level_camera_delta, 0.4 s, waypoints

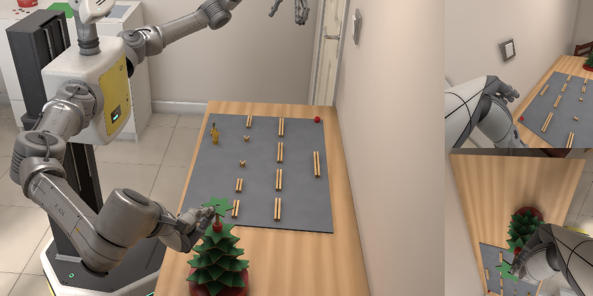R -31 647 739, 60 8 80, -5 100 -6, 0, tips 18 45 134, 18 58 135, 7 49 68, -12 46 60. L 214 543 1654, -28 91 -32, -74 0 67, 104, tips 9 10 133, 25 -112 135, 6 -113 135, -11 -113 131. Base. Camera 893, 0 55 83, 100 1 0

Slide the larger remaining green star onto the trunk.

R499510500499500500500t502527488i506474487m500500500 L500500501i500500500m500500500 B500501500
